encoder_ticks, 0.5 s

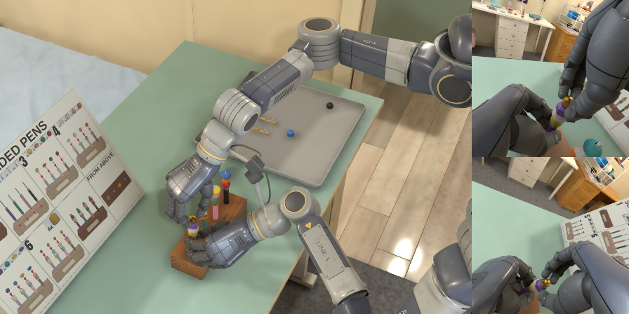R joints 21 83 -85 79 70 -59 21, 575 11 156, 0 -1 -100, 77 64 -1, 16, tips 15 31 124, 24 63 125, 6 62 125, -10 41 64, -22 39 58. L joints 9 31 -66 88 -32 -82 141, 577 15 86, 73 -37 -57, -45 -89 0, 5, tips 15 -36 124, 21 -55 125, 4 -58 126, -12 -52 122, -27 -53 109. Torso joints 628. Base. Camera 393 808 1111, 9 -71 -70, -99 -12 0
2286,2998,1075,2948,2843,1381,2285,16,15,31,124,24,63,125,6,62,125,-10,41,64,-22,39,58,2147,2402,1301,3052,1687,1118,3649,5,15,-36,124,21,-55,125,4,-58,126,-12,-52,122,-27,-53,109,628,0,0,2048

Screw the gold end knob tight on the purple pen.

2203,2959,1207,2660,3202,1209,1434,16,15,31,124,23,63,125,6,62,125,-10,41,65,-21,39,59,2146,2402,1301,3053,1687,1118,3649,0,15,-48,120,21,-49,123,4,-52,123,-12,-52,122,-27,-53,109,628,0,0,2048
